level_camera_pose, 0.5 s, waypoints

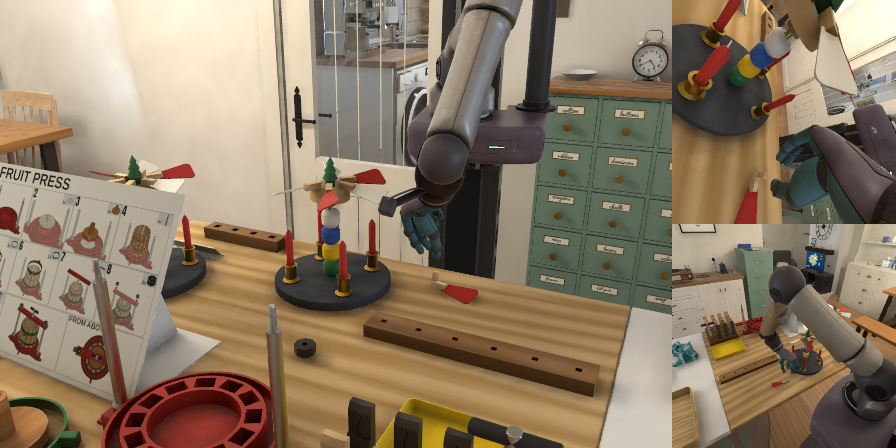R 157 458 1037, 31 94 13, -44 2 90, 25, tips 15 27 124, 23 67 126, 6 67 125, -10 40 66, -22 39 59. Base. Camera 537, -1 36 93, 100 3 0
R539614509531594513456502590025t500500500i500500500m500500500r500500500l500500500 B500500500

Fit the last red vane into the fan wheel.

R543614512481597486441500581021t500502500i500498500m500498500l501500500
